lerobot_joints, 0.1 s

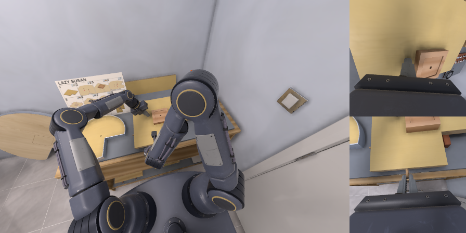R joints -48 46 6 132 -100 44 144, 338 18 98, 58 1 -82, 1 -100 0, 6. L joints 9 67 30 63 -27 56 20, 612 45 73, 1 -43 -90, 2 -90 43, 0. Torso joints 553. Base. Head -14 52. Camera 42 -17 740, 60 -15 -79, -24 -97 0
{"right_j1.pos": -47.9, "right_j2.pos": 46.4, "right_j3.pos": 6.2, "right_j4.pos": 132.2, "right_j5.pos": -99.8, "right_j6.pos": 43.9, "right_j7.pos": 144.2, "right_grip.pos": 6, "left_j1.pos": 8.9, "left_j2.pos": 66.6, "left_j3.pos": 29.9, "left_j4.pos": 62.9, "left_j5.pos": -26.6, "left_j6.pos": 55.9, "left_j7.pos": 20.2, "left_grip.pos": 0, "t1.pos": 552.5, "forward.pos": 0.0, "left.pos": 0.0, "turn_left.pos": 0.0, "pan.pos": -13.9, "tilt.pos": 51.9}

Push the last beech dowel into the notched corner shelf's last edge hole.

{"right_j1.pos": -47.8, "right_j2.pos": 46.1, "right_j3.pos": 6.2, "right_j4.pos": 132.2, "right_j5.pos": -99.5, "right_j6.pos": 43.7, "right_j7.pos": 143.7, "right_grip.pos": 0, "left_j1.pos": 9.0, "left_j2.pos": 68.0, "left_j3.pos": 29.2, "left_j4.pos": 62.7, "left_j5.pos": -27.2, "left_j6.pos": 55.0, "left_j7.pos": 20.1, "left_grip.pos": 0, "t1.pos": 551.4, "forward.pos": 0.0, "left.pos": 0.0, "turn_left.pos": 0.0, "pan.pos": -13.9, "tilt.pos": 51.9}
